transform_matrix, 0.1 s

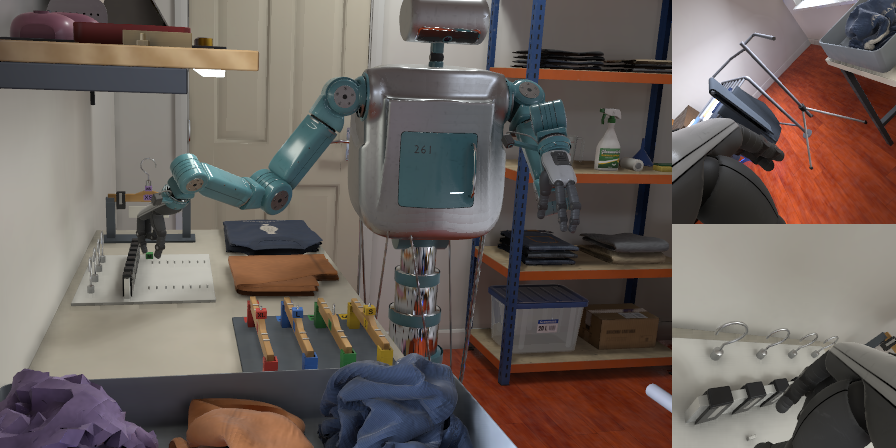R 198 -699 113, 0 -5 -100, -75 -66 3, 20, tips 16 22 125, 16 71 126, 6 43 74. L 545 118 266, 0 0 -100, -100 0 0, 96, tips 15 12 123, 21 -106 124, 4 -106 125. Base. Camera 1902 -547 548, -96 16 -21, 15 99 4
right matrix: 0.656 -0.755 0.001 0.198 -0.754 -0.655 -0.048 -0.699 0.036 0.031 -0.999 0.113; gripper: 0.020; thumb: 0.016 0.022 0.125; index: 0.016 0.071 0.126; middle: 0.006 0.043 0.074
left matrix: 0.000 -1.000 0.000 0.545 -1.000 0.000 -0.001 0.118 0.001 0.000 -1.000 0.266; gripper: 0.096; thumb: 0.015 0.012 0.123; index: 0.021 -0.106 0.124; middle: 0.004 -0.106 0.125
base: 0.000 0.000 0.000

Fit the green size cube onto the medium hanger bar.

right matrix: 0.588 -0.809 -0.009 0.144 -0.808 -0.588 -0.036 -0.716 0.024 0.029 -0.999 0.108; thumb: 0.016 0.023 0.125; index: 0.016 0.070 0.125; middle: 0.006 0.044 0.074
left matrix: 0.000 -1.000 0.000 0.545 -1.000 0.000 0.000 0.118 0.000 0.000 -1.000 0.266
